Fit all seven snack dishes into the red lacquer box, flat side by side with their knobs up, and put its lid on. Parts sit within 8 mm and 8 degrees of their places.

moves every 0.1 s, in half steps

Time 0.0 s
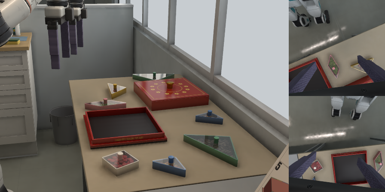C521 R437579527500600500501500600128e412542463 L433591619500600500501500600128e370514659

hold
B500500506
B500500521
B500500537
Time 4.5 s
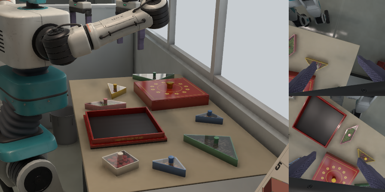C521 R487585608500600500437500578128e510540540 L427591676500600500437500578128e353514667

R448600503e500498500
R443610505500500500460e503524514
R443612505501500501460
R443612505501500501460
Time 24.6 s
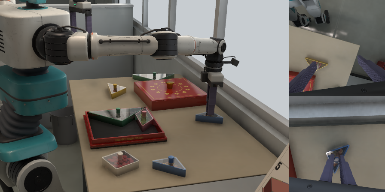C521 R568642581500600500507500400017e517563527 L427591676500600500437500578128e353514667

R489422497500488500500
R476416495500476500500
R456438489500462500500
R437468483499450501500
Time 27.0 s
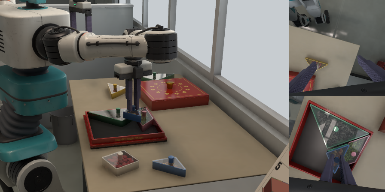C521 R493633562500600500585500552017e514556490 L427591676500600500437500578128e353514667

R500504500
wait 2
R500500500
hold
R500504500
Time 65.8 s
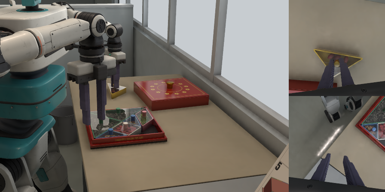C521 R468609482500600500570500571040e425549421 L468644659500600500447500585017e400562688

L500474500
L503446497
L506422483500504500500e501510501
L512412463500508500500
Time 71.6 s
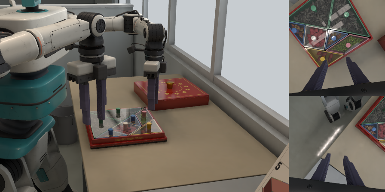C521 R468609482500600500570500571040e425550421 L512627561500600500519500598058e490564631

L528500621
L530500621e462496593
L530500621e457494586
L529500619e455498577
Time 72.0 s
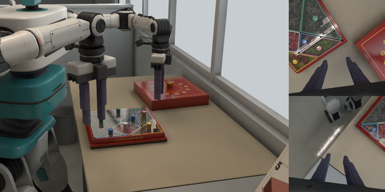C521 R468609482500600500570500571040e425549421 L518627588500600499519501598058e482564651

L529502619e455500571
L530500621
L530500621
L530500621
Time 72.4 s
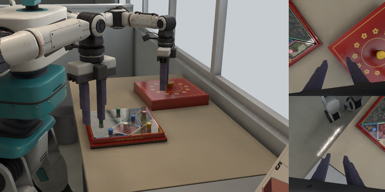C521 R468609482500600500570500571040e425549421 L524627614500600499519501598058e471564665

L530500621
L529500619
L528502615e473496526
L525504604e478494518
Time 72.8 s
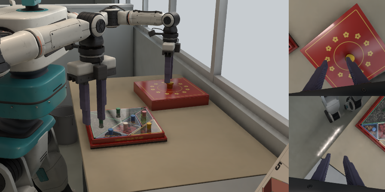C521 R468609482500600500570500571040e425549421 L530628640500600499519501598058e463564672

L519508574
L511512543
L507508519
hold
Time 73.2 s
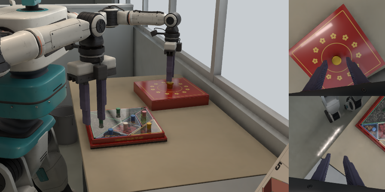C521 R468609482500600500570500571040e425549421 L532629648500600500519500598058e461564674

hold
hold
L500512497
L501524499
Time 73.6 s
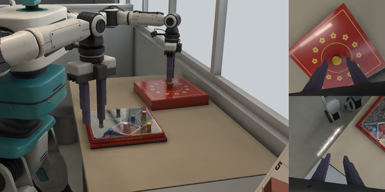C521 R468609482500600500570500571040e425549421 L532631648500600500519500598058e461564674

L500534500
L500536500
L500530500
L500520500500500500460
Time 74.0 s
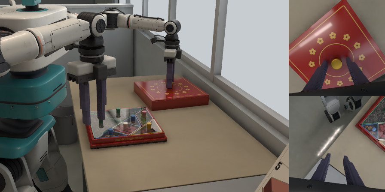C521 R468609482500600500570500571040e425549421 L532638648500600500519500598058e462567673

L500510500500500500460
L500502500500500500460
hold
L500500500500500500460
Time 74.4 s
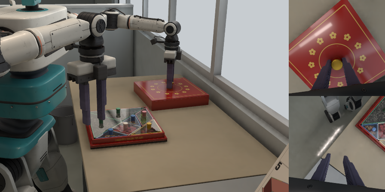C521 R468609482500600500570500571040e425549421 L532639648500600500519500598033e462567673

L500500500500500500490
L500496500500500500490
L500472500500500500490
L499442496
L492414480
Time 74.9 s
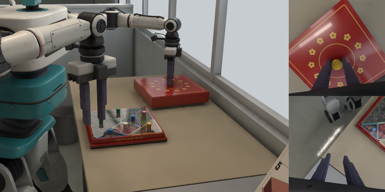C521 R469609482500600500570500571040e425549421 L532633648499600500519500598033e462566673

L478406460499502499500
L460432430e496476501
L447470404500502500500e501486499
L437492391501504501500e511498492
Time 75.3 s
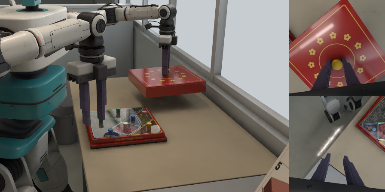C521 R468609482500600500570500571040e425550421 L524620634501600500520499598033e461561674

L437496389499504501500e519500485
L437500389e524496479
L438500390499504501500e532494472
L437498389
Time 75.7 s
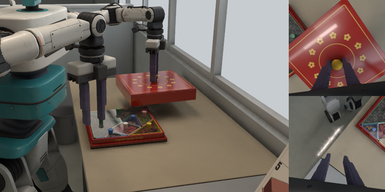C521 R468609482500600500570500571040e425549421 L511620610501600501522499598033e466561669

L437498389499504501500
L437498389
L437498389499504501500
L438498390
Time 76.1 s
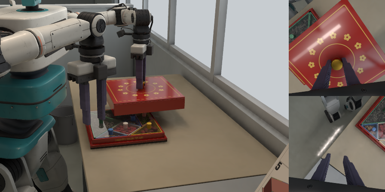C521 R468609482500600500570500571040e425549421 L498619586501600501523499597033e477560657

L438500390499504501500e550490419
L440506394e545494409
L447516404e537498412
L463530436497502500500
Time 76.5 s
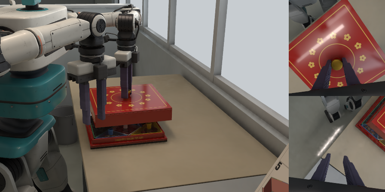C521 R468609482500600500570500571040e425549421 L485621563500600501525499597033e488559637

L484538469
L496530490499502501500
L499516499
L500504500
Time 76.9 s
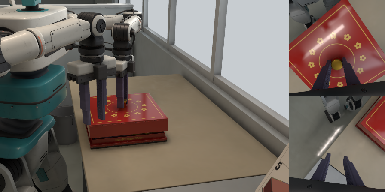C521 R469609482500600500570500571040e425549421 L483628559500600500526500597033e489562634

hold
hold
L500500500
L500502500
L500506500
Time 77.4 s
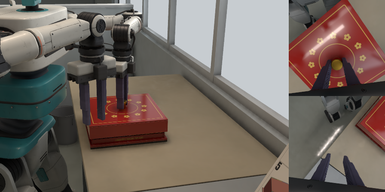C521 R468609482500600500570500571040e425549421 L483629559500600500526500597033e489563634

L500508500
L500510500
L500508500
L500508500
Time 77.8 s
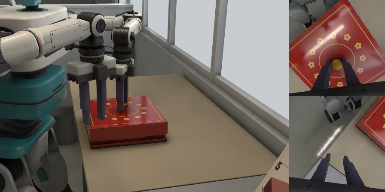C521 R468609482500600500570500571040e425549421 L483631559500600500526500597033e489564634

L500508500
L500508500
L500508500
L500510500
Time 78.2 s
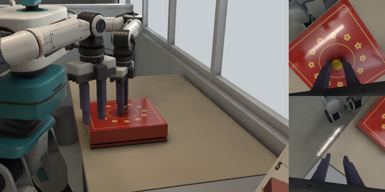C521 R468609482500600500570500571040e425549421 L483634559500600500526500597033e489565634

L499512501500500500525
hold
hold
hold
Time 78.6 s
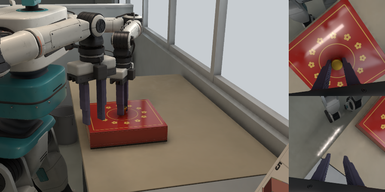C521 R468609482500600500570500571040e425549421 L483635559500600500526500597041e489566634

L500502500
hold
hold
hold
L500478500
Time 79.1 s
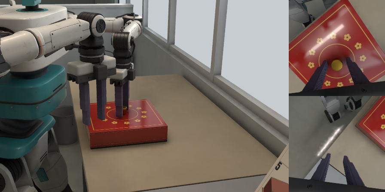C521 R468609482500600500570500571040e425549421 L483635559500600500526500597058e489566634

L500454500
L497430500
L497416503
L490410507
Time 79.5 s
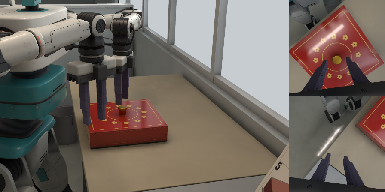C521 R468609482500600500570500571040e425549421 L483621559500600500526500597058e489560634

L487412510e494450506
L487414510e493450504
L493420507e493456501
L496442504
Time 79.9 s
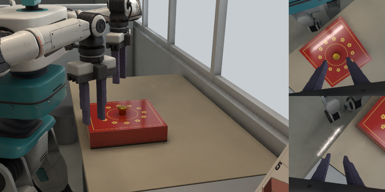C521 R468609482500600500570500571040e425549421 L480602561500600500526500597058e487549635

L497464500
L499484499
L500496500
hold
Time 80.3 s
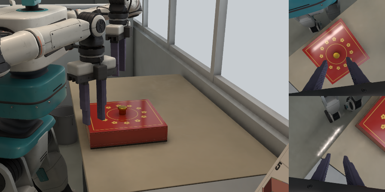C521 R468609482500600500570500571040e425549421 L480597561500600500526500597058e487547634

hold
hold
hold
hold
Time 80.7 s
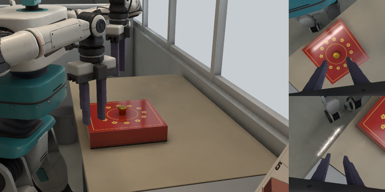C521 R468609482500600500570500571040e425549421 L480598561500600500526500597058e487547634

hold
hold
hold
hold
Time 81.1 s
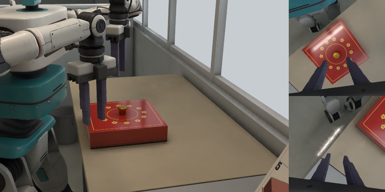C521 R468609482500600500570500571040e425549421 L480598561500600500526500597058e487547634

done
